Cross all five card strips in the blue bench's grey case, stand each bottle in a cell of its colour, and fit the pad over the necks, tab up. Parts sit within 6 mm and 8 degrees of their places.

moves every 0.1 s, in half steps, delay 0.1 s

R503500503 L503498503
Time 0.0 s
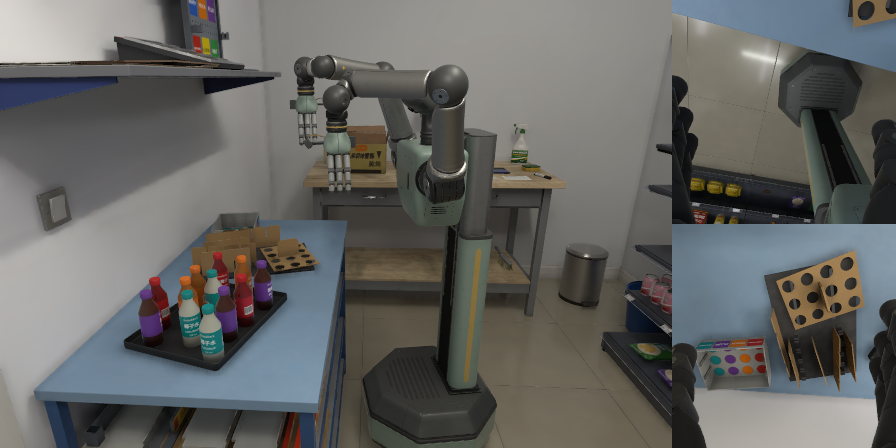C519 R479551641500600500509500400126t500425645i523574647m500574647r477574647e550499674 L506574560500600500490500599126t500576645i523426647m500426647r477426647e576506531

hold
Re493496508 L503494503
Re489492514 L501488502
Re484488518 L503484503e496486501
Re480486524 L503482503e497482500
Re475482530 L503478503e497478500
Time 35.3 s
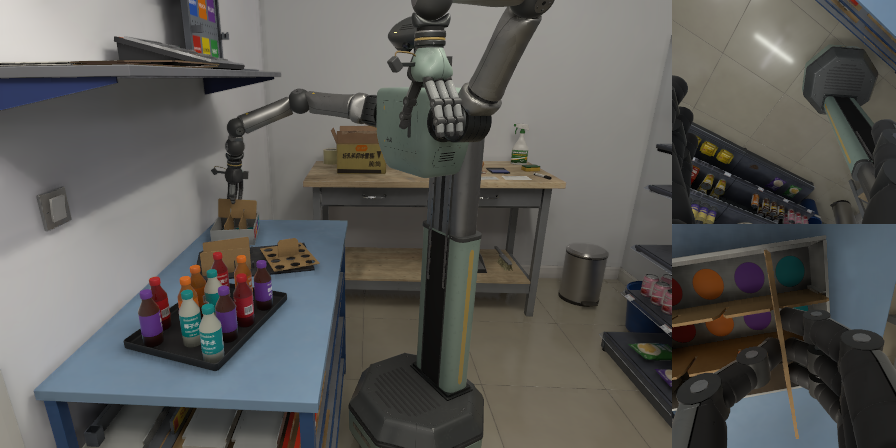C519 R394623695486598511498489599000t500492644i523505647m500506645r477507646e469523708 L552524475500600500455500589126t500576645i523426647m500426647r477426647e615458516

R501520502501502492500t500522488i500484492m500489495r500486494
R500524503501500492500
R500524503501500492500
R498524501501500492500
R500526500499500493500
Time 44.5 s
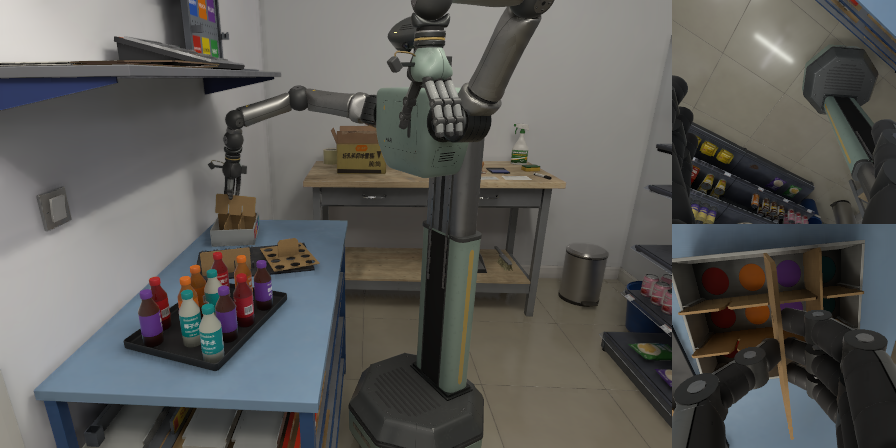C519 R395614681484598509494490599000t500491643i523505646m500505646r477505646e469520707 L552524475500600500455500589126t500576645i523426647m500426647r477426647e615458516

hold
R498498501503502500500
R494496499507502499500
R496502498
R500510497503500500500
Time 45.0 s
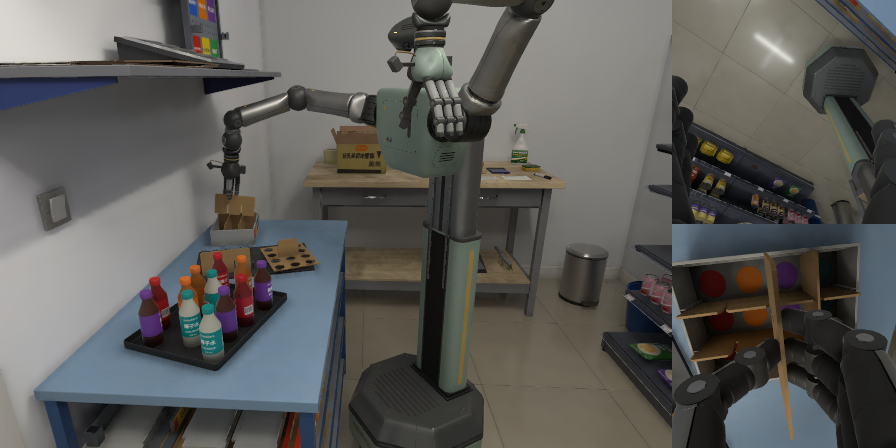C519 R394615681485598512494487599000t500491643i523505646m500505646r477505646e467520704 L552524475500600500455500589126t500576645i523426647m500426647r477426647e615458516

R503514500
R503516503
R503518503
R504516502t500522488m500486493
R504514499
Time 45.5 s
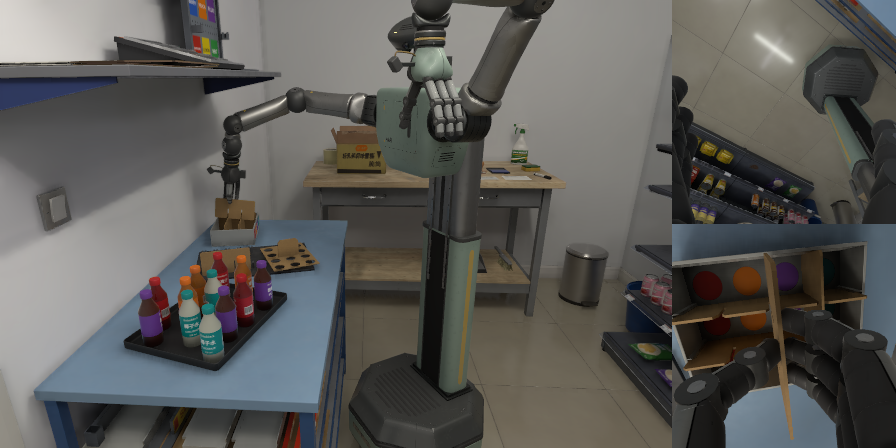C519 R394620681485598513495486599000t500491643i523505646m500505646r477505646e467522703 L552524475500600500455500589126t500576645i523426647m500426647r477426647e616458516

R504514499
R504514499
R506514501
R506512501500500497500
R503512500
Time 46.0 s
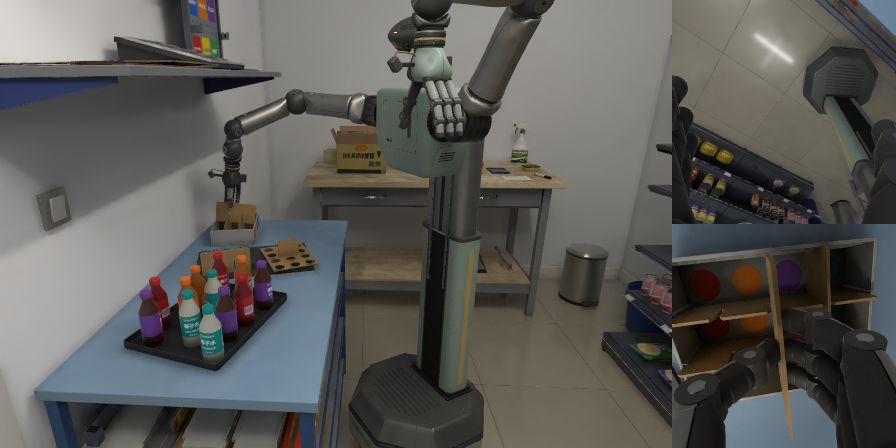C519 R395623681485598513495486599000t500491643i523505646m500505646r477505646e466523702 L552524475500600500455500589126t500576645i523426647m500426647r477426647e615458516

R500512500501500494500
R499514498499500493500
R497514500501500492500
R496516501501500492500
R496520498499500493500
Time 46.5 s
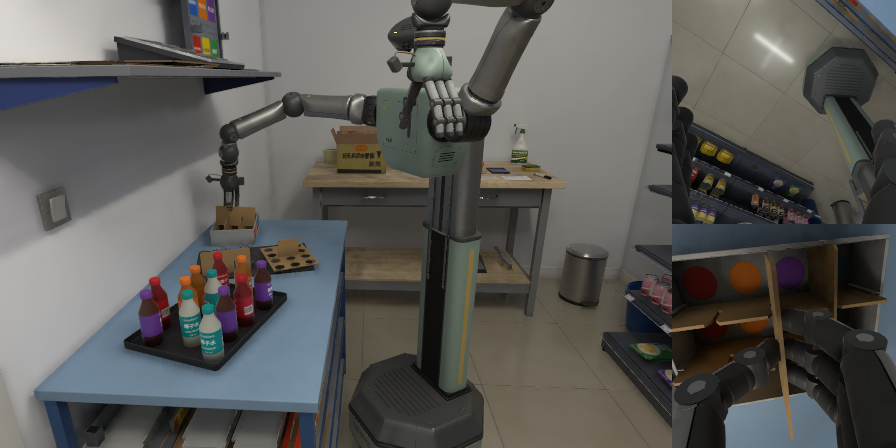C519 R393628681492599514493486599000t500491643i523505646m500505646r477505646e463526695 L552524475500600500455500589126t500576645i523426647m500426647r477426647e615458516

R499524498501500494500
R499530498501500494500
R500534500501502494500
R500532500
R500528500500500497500
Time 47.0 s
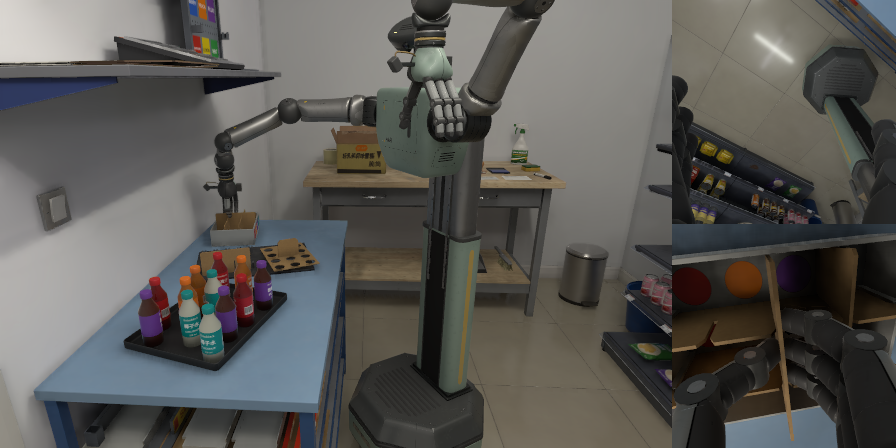C519 R392635681497599514493485599000t500491643i523505646m500505646r477506646e460532687 L552524475500600500455500589126t500576645i523426647m500426647r477426647e616458516

R503524500
R501522502
R501516502
hold
hold
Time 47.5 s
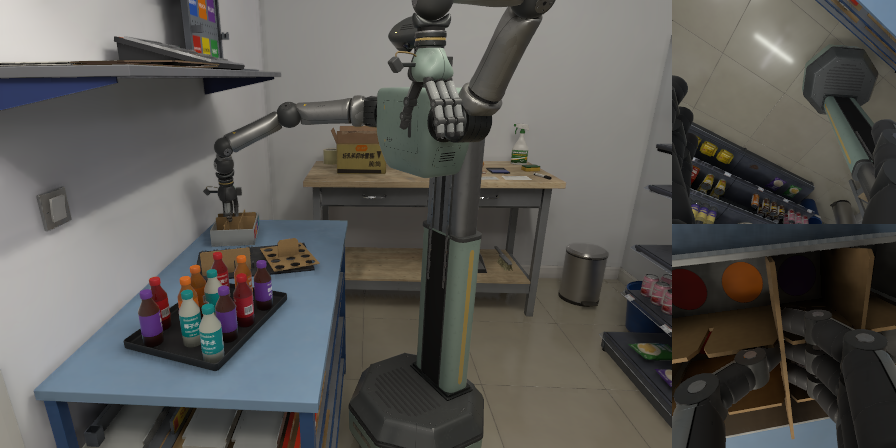C519 R392638681497599515493485599000t500491643i523505646m500505646r477506646e460534685 L552525475500600500455500589126t500576645i523426647m500426647r477426647e615458516

R501506502t500511495i500494497m500492496r500493497
R501502502t500501500i500499500m500499500r500499500
Rt500499500i500501500m500501500r500501500
hold
Rt500499500i500501500m500500499r500501500
R500496500t500499500m500501500
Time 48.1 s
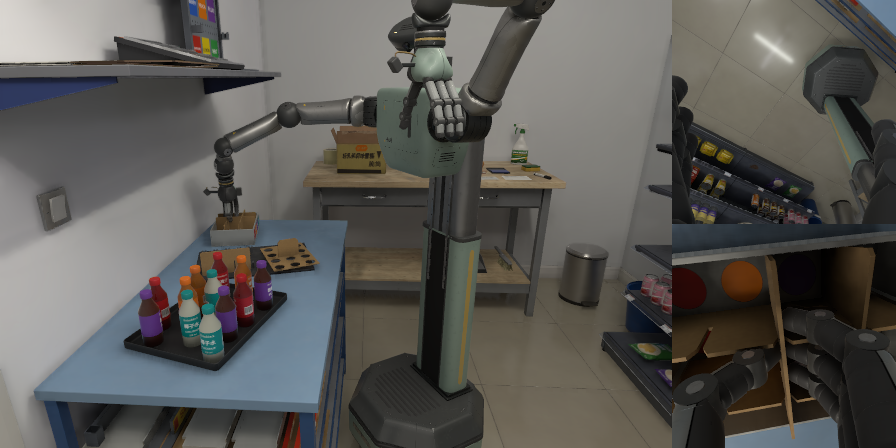C519 R393638681498599514493485599000t500490643i523507646m500507647r477508646e460534685 L552524475500600500455500589126t500576645i523426647m500426647r477426647e615458516

R500480500t500494500i500505499m500505499r500505499
R502460499t500488501i500512500m500513500r500512500
R505444493t500484501i500513500m500513500r500512500
R507440487500504500500i500510501m500509501
R508456478500520500500t500495500
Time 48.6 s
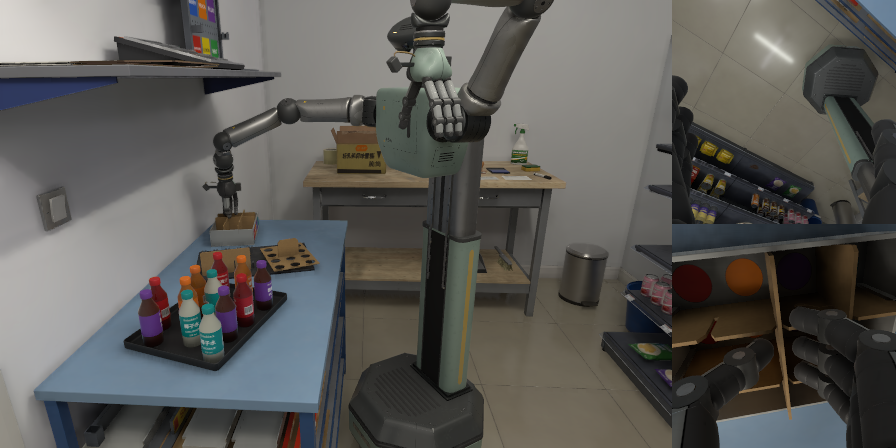C519 R392630680498599514493486599022t500478644i523518646m500518646r477518646e460528688 L552524475500600500455500589126t500576645i523426647m500426647r477426647e616458516

R512480467500540500500t500501500m500501500
R518494442500562500500
R521498418500580500500
R524498409499590498500e487510430
R529498405499594498500e491502435 Le497498497
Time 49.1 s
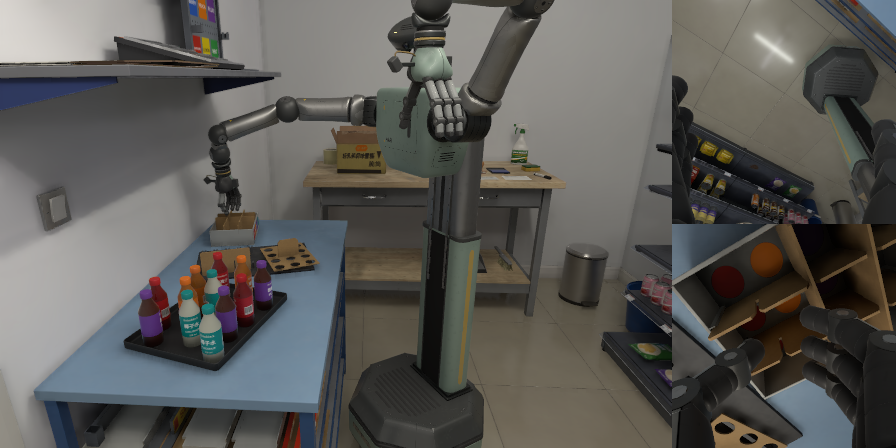C519 R396626664505599513546486588026t500477645i523520647m500520647r477521646e458530677 L552524475500600500455500589126t500576645i523426647m500426647r477426647e615458516

R529496405500594500500e495502443
R530498404500598500500e497502451 Le496498495
R530498406500598500500e499502460
R529498405498596501500e499506473
R530502404501598502500e499518480 Le493500498
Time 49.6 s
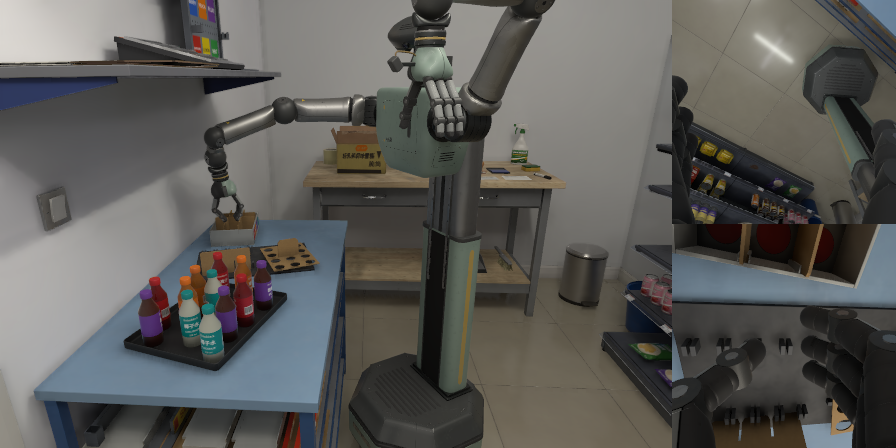C519 R404626637512599503598487517025t500477644i523520647m500520647r477521646e457529667 L552524475500600500455500589126t500576645i523426647m500426647r477426647e616457515

R528500408501596502500
R530498404500598500500
R527494406498596501500
R530498409501594502500e503502475
R528498413501590502500e502488468
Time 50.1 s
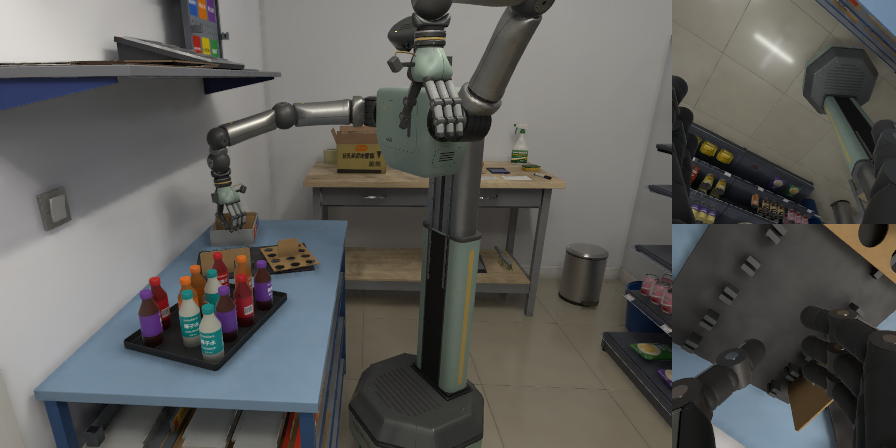C519 R411626610509599492574489434025t500477644i523520647m500520647r477521646e457533662 L552524475500600500455500589126t500576645i523426647m500426647r477426647e616458516

R520498432500578503500e500488474
R516502453498562501500
R514504457500536500500
R515508455
R513508459
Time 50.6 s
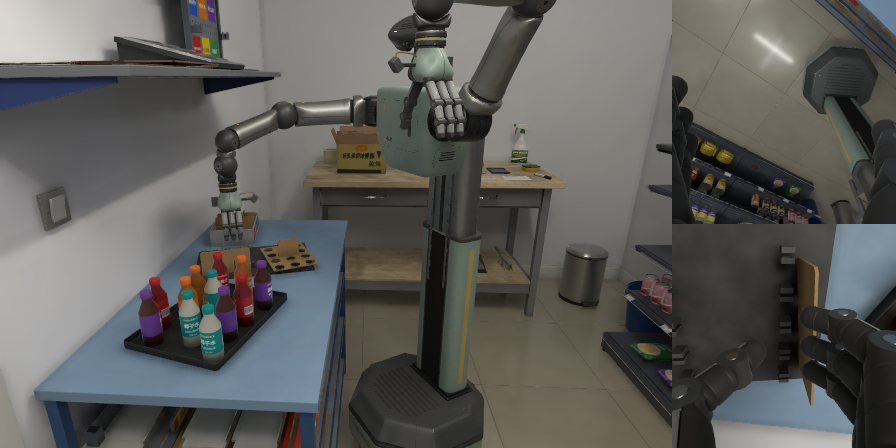C519 R416627593503599490528489405025t500477644i523520647m500520647r477521646e458533655 L552524475500600500455500589126t500576645i523426647m500426647r477426647e616458516

R510506471
R507502487
hold
hold
hold
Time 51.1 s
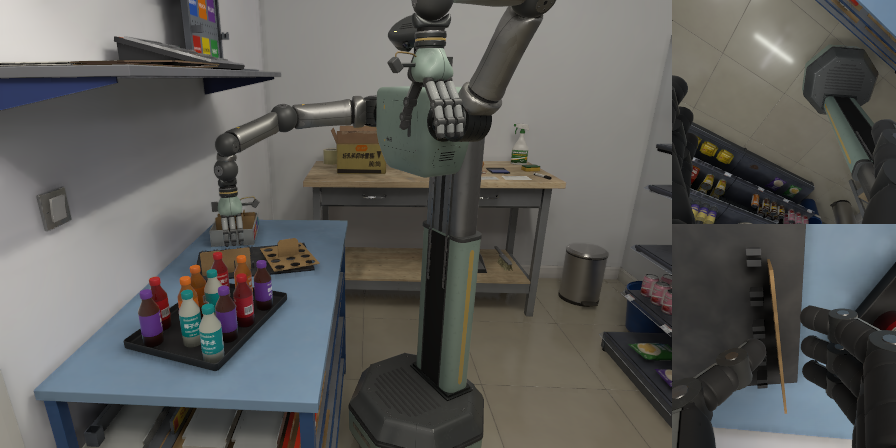C519 R418628587503599490529490405025t500477644i523520647m500520647r477521646e459534651 L552525475500600500455500589126t500576645i523426647m500426647r477426647e616458516

hold
R501500502
R497506500t500502500i500496500m500497500r500497500
R487518497499502498500t500504500i500495500m500495500r500496500
R485528497i500495500
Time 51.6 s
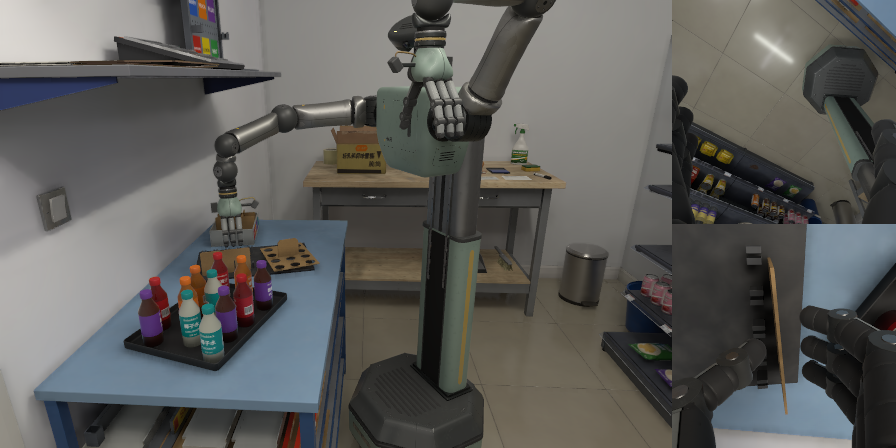C519 R416630587503599489528489405022t500479644i523518647m500518647r477519646e459536649 L552525475500600500455500589126t500576645i523426647m500426647r477426647e616458516

R487534497t500504500i500495500m500495500r500496500
R494530499t500504500i500495500m500495500r500496500
R500520503t500504500i500495500m500495500r500496500
R501508504t500504500i500494500m500495500r500496500
R501502504t500504500i500494500m500495500r500496500
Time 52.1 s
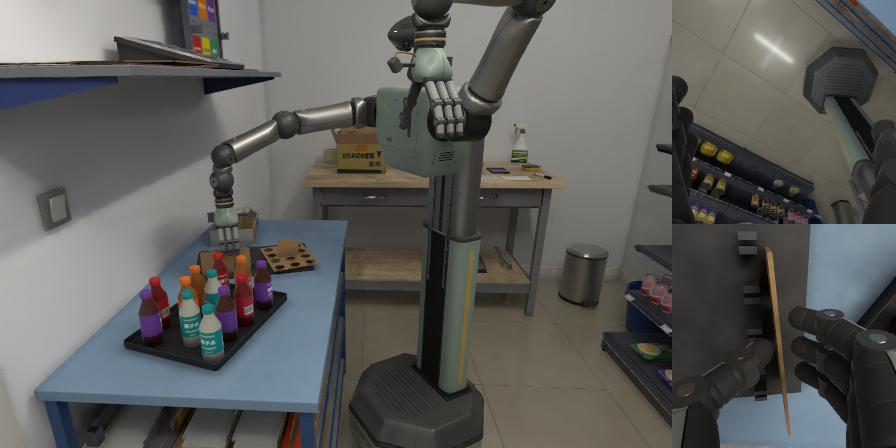C519 R414637586503599489528489405010t500484644i523511647m500511647r477513646e460540644 L552525475500600500455500589126t500576645i523426647m500426647r477426647e616458516

R503500503t500504500i500494500m500495500r500496500
Rt500504500i500495499m500495500r500496500
Rt500504501i500496500m500495500r500496501
Rt500504501r500496501
R503496503t500499500m500499500r500495500
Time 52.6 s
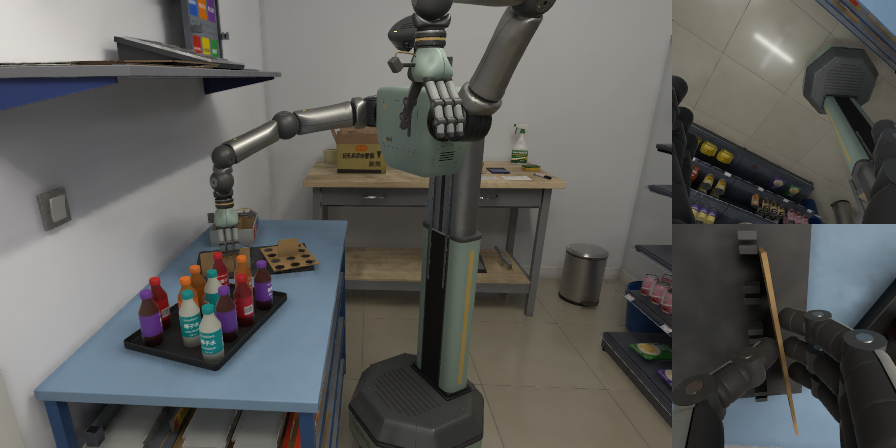C519 R414637586503599489528489405000t500488645i523505647m500506647r477508647e460540644 L552525475500600500455500589126t500576645i523426647m500426647r477426647e616458516

R503492503t500505497i500497498m500496498r500497498
R501478504t500515492i500492496m500491496r500494496
R502458506t500524487i500488494m500487494r500491495
R499446518t500525486i500488493m500487493r500489494
R497444541499502498500i500487494m500486494r500489495
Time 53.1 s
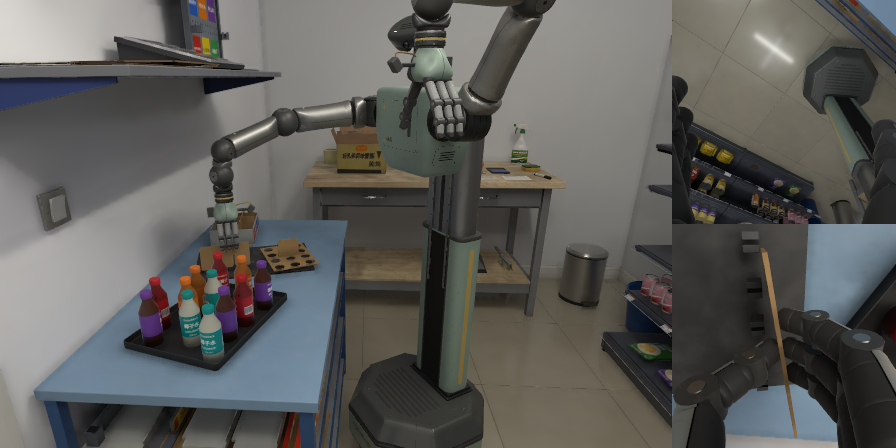C519 R414629588503599489528489405000t500490644i523504646m500505647r477506646e459536648 L552525475500600500455500589126t500576645i523426647m500426647r477426647e616458516

R491450572500506497500t500523487m500486493e490458557
R486460604502508496500i500487494e491458574
R481466623502508493500e494462579
R481470629501508492500e500468577
R482468628502508493500e505474570
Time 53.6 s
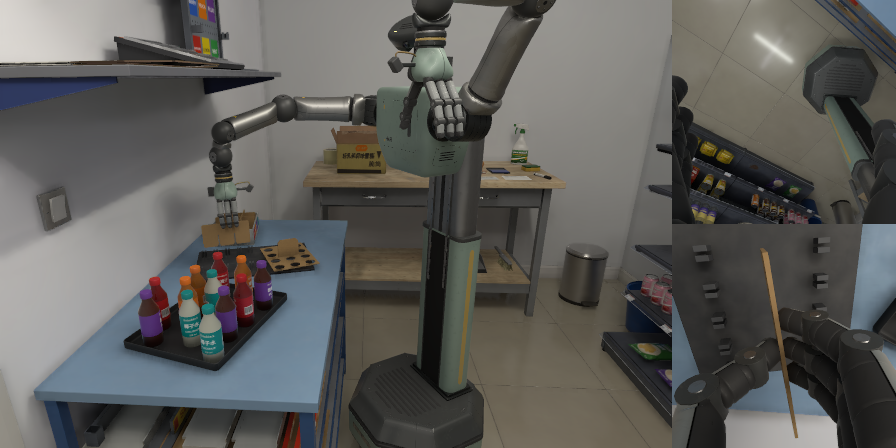C519 R409619615507599490521489403000t500490644i523504646m500505647r477506646e458525670 L552524475500600500455500589126t500576645i523426647m500426647r477426647e616458516

R484468626502510493500e509470562
R482470625502510493500e510472551
R481470626501508494500e511480545
R483478622501508494500
R486486609501508494500
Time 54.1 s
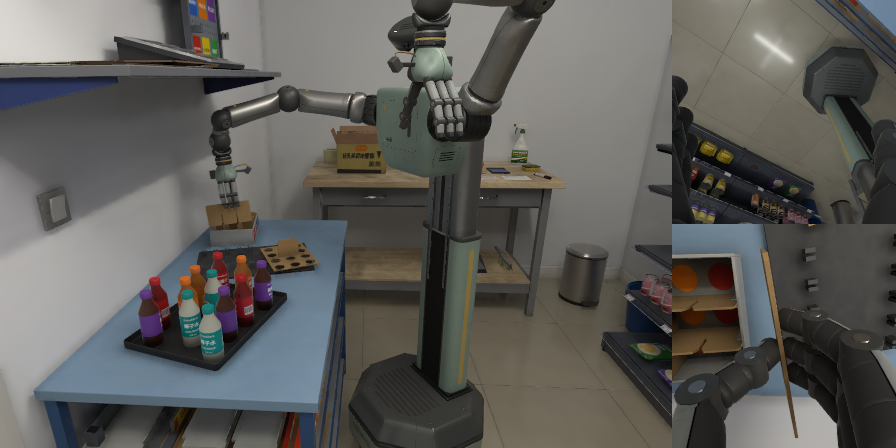C519 R404611649511599490512488401000t500490644i523504646m500505647r477506646e461519686 L552524475500600500455500589126t500576645i523426647m500426647r477426647e616458516

R489494591502508496500
R491498572502506496500
R495508548
R499518527502502499500
R500520513
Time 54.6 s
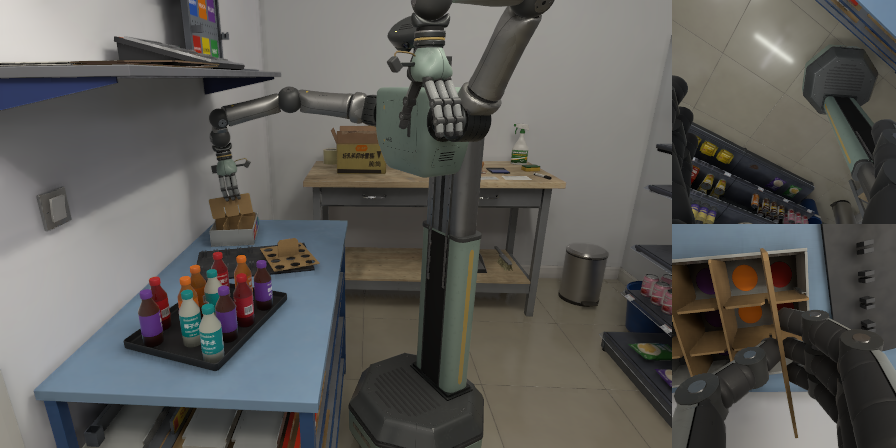C519 R401613667514598490507489401000t500490644i523504646m500505647r477506646e461521689 L552524475500600500455500589126t500576645i523426647m500426647r477426647e616458516

R503510503
hold
hold
hold
hold
R500498500497506497500
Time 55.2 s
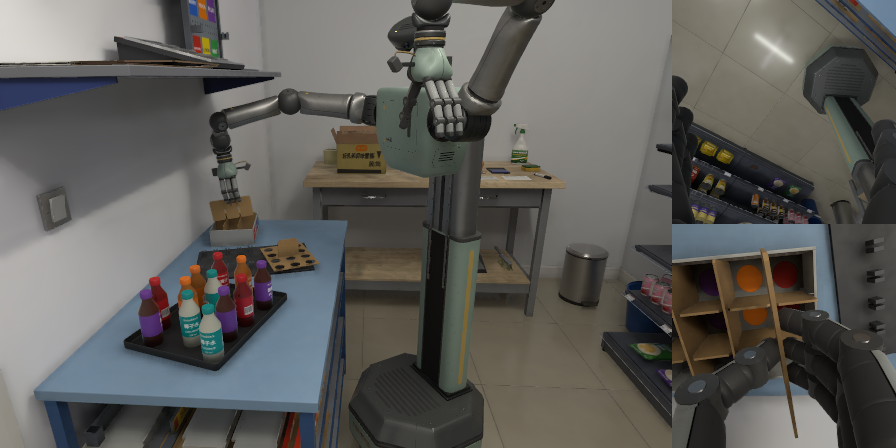C519 R401614667514599490507489401000t500490644i523504646m500505647r477506646e461522688 L552524475500600500455500589126t500576645i523426647m500426647r477426647e616458516

R497500500495510497500
R499506498496508498500i500486493m500485493r500490496
R503512500
R504514502
R503516500
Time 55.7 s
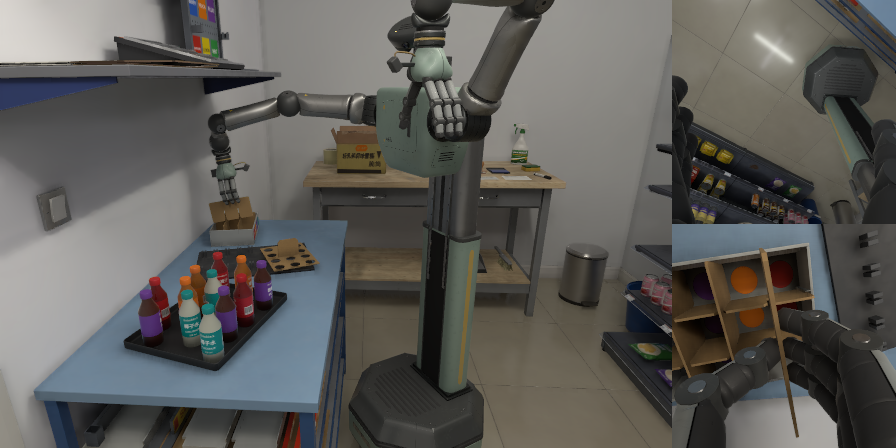C519 R400616667516598487501487401000t500490644i523503646m500505647r477507646e460525687 L552524475500600500455500589126t500576645i523426647m500426647r477426647e616458516

R503518500
R503518500
R502514499
R502514499
R501514502
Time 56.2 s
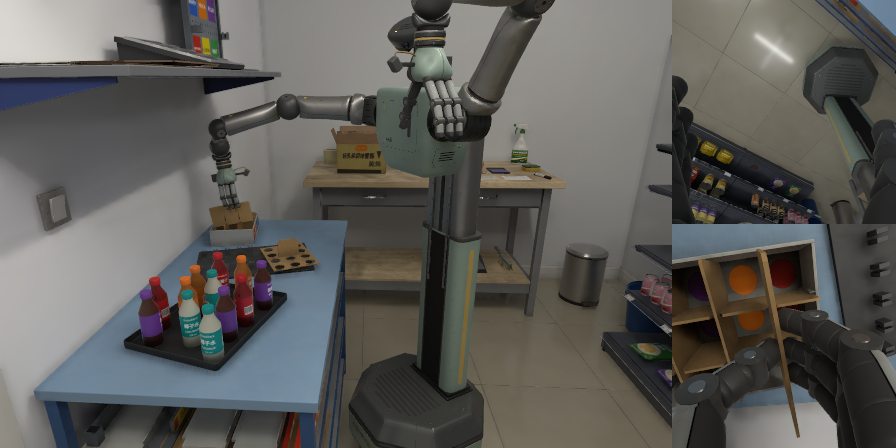C519 R400621667515598487501487401000t500490644i523503646m500505647r477507646e460527685 L552524475500600500455500589126t500576645i523426647m500426647r477426647e616458516

R501514502
R501512502500500503500
R503512500
R507512502499500506500
R508514501499500508500
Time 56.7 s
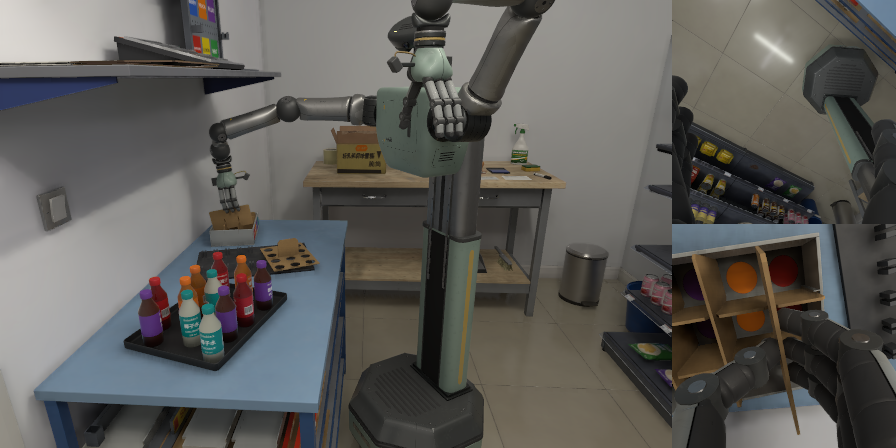C519 R399625667514598487501487401000t500490644i523503646m500505647r477507647e460529688 L552524475500600500455500589126t500576645i523426647m500426647r477426647e616458516

R511518504499500508500
R513522503499500508500
R513532503501500507500
R512540506501500504500i500487494m500486493r500487494
R505536503499500506500
